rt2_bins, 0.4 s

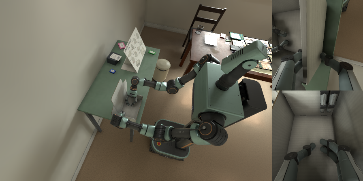R 551 -15 825, 0 59 -81, 100 2 2, 11, tips 0 -14 146, 12 14 146, -12 14 146. L 581 128 828, 1 -42 -91, 0 91 -42, 19, tips 0 14 143, 12 -22 146, -12 -22 147. Base. Camera 408 497 1906, 10 -53 -84, -96 -26 5

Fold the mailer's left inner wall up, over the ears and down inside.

0 128 128 128 128 128 128 231 128 128 128 128 128 128 128 127 128 125 125 127 163 128 126 217 128 128 128 128 128 128 128 128 128 128 128 128
